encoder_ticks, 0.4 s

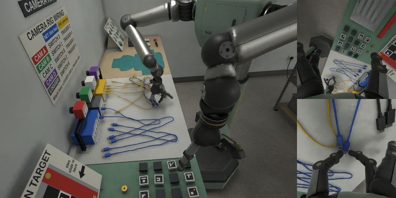R joints 76 53 -124 124 -54 -31 -15, 309 -250 39, 0 0 -100, -98 21 0, 11, tips 0 -17 143, 23 99 132, 0 12 144, -23 99 132. L joints 117 27 -130 72 -71 31 -67, 645 280 334, 1 0 -100, 94 -33 1, 126, tips 0 76 145, 23 -102 129, 0 -74 147, -23 -102 129. Torso joints 813. Base. Camera 948 408 791, -51 -60 -62, -73 68 -5
2918,2652,634,3460,1436,1695,1882,11,0,-17,143,23,99,132,0,12,144,-23,99,132,3381,2358,567,2870,1240,2396,1281,126,0,76,145,23,-102,129,0,-74,147,-23,-102,129,813,0,0,2048

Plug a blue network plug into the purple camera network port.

2926,2667,637,3479,1422,1695,1912,24,0,-22,145,23,103,129,0,19,147,-23,103,129,3381,2358,567,2869,1240,2396,1281,126,0,76,145,23,-102,130,0,-74,147,-23,-102,130,813,0,0,2048
